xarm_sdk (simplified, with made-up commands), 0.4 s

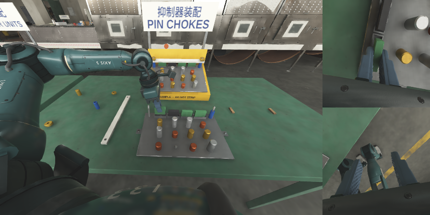R 341 -330 1053, 0 0 -100, -30 -96 0, 50. L 437 180 910, 10 -24 -97, -93 -36 -1, 11. Base. Head 23 40. Camera 108 33 1217, 71 30 -64, 39 -92 0
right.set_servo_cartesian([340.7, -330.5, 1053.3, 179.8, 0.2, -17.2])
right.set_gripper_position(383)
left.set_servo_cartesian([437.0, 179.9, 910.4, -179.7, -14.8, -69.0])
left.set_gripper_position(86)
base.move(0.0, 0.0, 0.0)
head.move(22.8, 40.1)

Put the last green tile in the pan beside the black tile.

right.set_servo_cartesian([340.7, -330.4, 1053.3, 179.7, 0.1, -17.2])
left.set_servo_cartesian([438.5, 178.8, 904.8, -179.7, -14.8, -69.0])
left.set_gripper_position(3)
base.move(0.1, -0.1, 0.0)
